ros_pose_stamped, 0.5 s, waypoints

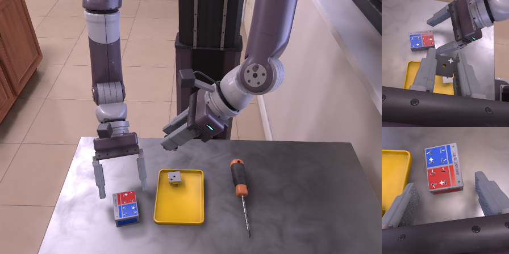R 551 -165 35, 68 22 -70, 31 -95 0, 82. L 525 -58 184, 1 -71 -70, -100 -1 0, 28. Camera 1011 16 660, -74 -5 -67, -8 100 1
right_pose: {position: {x: 0.5508, y: -0.1652, z: 0.0352}, orientation: {x: -0.910, y: -0.147, z: -0.384, w: 0.061}}
right_gripper: {position: 0.0823}
left_pose: {position: {x: 0.5249, y: -0.0577, z: 0.1845}, orientation: {x: 0.657, y: -0.648, z: 0.274, w: 0.270}}
left_gripper: {position: 0.0276}

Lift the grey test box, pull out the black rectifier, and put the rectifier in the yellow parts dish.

right_pose: {position: {x: 0.5094, y: -0.1935, z: 0.1111}, orientation: {x: -0.906, y: -0.166, z: -0.382, w: 0.068}}
left_pose: {position: {x: 0.5518, y: -0.0359, z: 0.1192}, orientation: {x: 0.750, y: -0.537, z: 0.316, w: 0.221}}
left_gripper: {position: 0.0001}
